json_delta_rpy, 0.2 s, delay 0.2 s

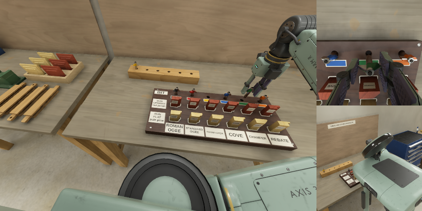R 675 -344 96, 1 -3 -100, 2 -100 3, 36. Base. Head 9 52. Camera 231 11 472, 61 9 -78, 15 -99 0

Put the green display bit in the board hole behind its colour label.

{"arm": {"position": {"x": -0.2, "y": 0.0, "z": -1.2}, "grip": 0.00}}
